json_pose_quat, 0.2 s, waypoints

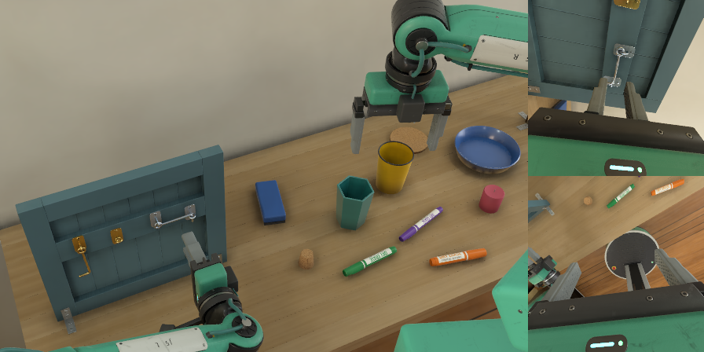R 494 84 410, 0 0 -100, 0 -100 0, 110. L 488 412 191, 94 34 0, 0 0 100, 26. Camera -236 357 1080, 71 -7 -71, -8 -100 2
{"right": {"position": [0.494, 0.084, 0.410], "rotation": [0.001, 1.000, 0.000, -0.001], "gripper": 0.110}, "left": {"position": [0.488, 0.412, 0.191], "rotation": [0.408, 0.406, 0.579, 0.577], "gripper": 0.026}}

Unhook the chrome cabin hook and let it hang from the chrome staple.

{"right": {"rotation": [0.000, 1.000, 0.000, -0.001]}, "left": {"position": [0.504, 0.417, 0.192]}}
